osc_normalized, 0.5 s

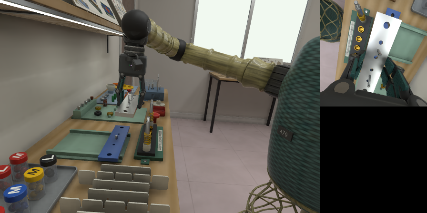R 663 -122 136, 4 0 -100, 100 -7 4, 52. Base. Camera 616 493 315, -8 -95 -30, -100 6 7

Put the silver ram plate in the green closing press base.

[-0.107, -0.042, 0.083, -0.003, 0.039, -0.001, 0.26, 0.000, 0.000, 0.000]
